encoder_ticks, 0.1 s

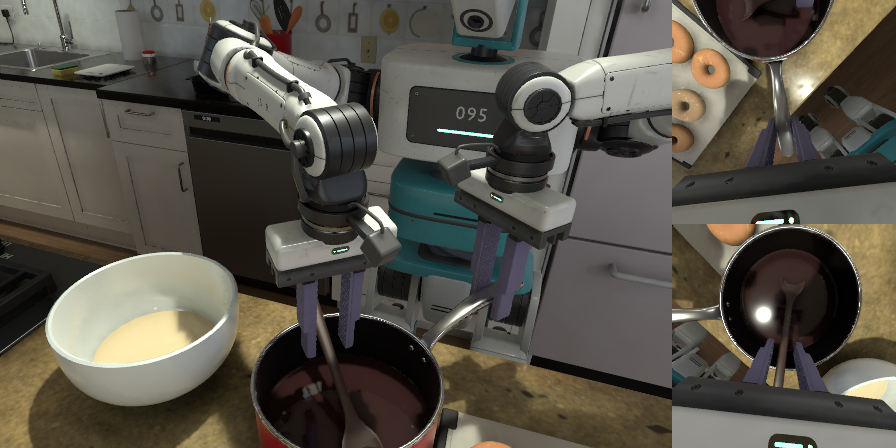R joints 112 16 -110 72 116 -89 9, 520 -101 89, -7 -6 -100, 66 -75 0, 36. L joints 123 25 -108 104 -62 80 -147, 403 76 111, 0 0 -100, -64 -77 0, 26. Torso joints 354. Camera 930 57 496, -82 -30 -49, -34 94 1
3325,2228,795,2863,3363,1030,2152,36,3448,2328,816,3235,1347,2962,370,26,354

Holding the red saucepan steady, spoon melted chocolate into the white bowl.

3297,2183,789,2796,3358,1014,2132,36,3447,2330,816,3235,1347,2961,369,0,354
